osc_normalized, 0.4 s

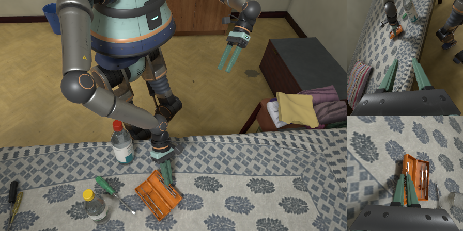R 489 -318 56, 45 -27 -85, -14 -96 23, 5. L 420 87 304, 8 -69 -72, -84 34 -42, 40. Camera 730 -609 896, -39 50 -77, 76 64 3

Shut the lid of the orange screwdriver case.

[-0.003, -0.036, 0.062, 0.328, -0.061, 0.000, 0.84, 0.000, 0.000, 0.000, 0.000, 0.000, 0.000, 0.00]
